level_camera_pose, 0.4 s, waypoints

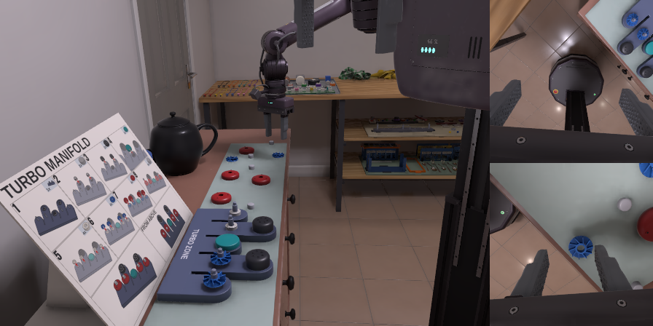R 81 385 1265, 0 100 0, -75 0 67, 51. L 107 39 480, 0 100 0, -56 0 83, 110. Camera 475, -2 35 93, 100 5 0
R520596566500600500425500567051 L527510370500600500444500583110

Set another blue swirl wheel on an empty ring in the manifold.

R522605573500600500425500567051
